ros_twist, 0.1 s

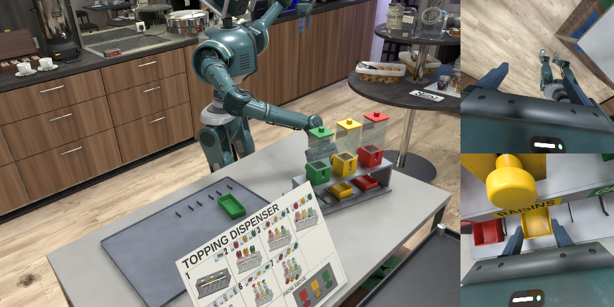R 595 -387 47, 45 -39 -80, -66 -75 0, 55. L 300 292 430, 0 0 -100, 0 -100 0, 110. Base. Camera 783 -1552 831, -39 77 -50, 90 42 -6

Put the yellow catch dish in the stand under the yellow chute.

right_twist: {linear: {x: 0.005, y: -0.010, z: -0.013}, angular: {x: 0.00, y: 0.00, z: 0.00}}
right_gripper: {position: 0.050}
left_twist: {linear: {x: 0.000, y: 0.000, z: 0.000}, angular: {x: 0.00, y: 0.00, z: 0.00}}
left_gripper: {position: 0.110}
cmd_vel: {linear: {x: 0.000, y: 0.000}, angular: {z: 0.00}}
